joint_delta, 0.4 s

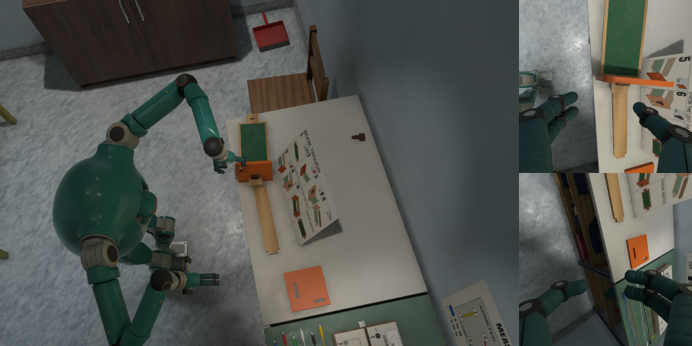R joints 36 72 15 137 77 -97 49, 433 -301 228, 53 15 -83, 84 0 54, 47, tips 0 -32 130, 12 32 130, -12 31 130. L joints 114 66 -79 112 -88 90 78, 491 177 206, 19 13 -97, 97 12 20, 78, tips 0 48 145, 12 -47 147, -12 -47 147. Torso joints 430. Base. Camera 714 -617 1827, -6 43 -90, 100 2 -6

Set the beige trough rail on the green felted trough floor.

R503500496500499500502499t500499500i500500500m500500500 L499501500499500499498501t500500500i500500500m500500500 B498485504
